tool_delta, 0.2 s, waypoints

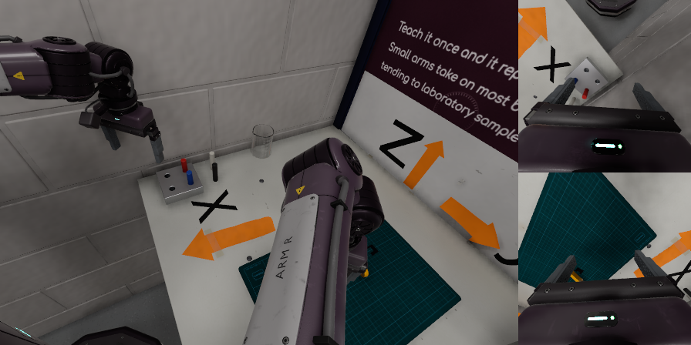R 151 473 204, 0 100 0, -96 0 29, 110. L -259 428 459, 0 100 0, -96 0 29, 110. Camera 1378, 6 72 69, 100 -9 0

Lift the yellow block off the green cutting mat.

R499500515500500500500 L500500515
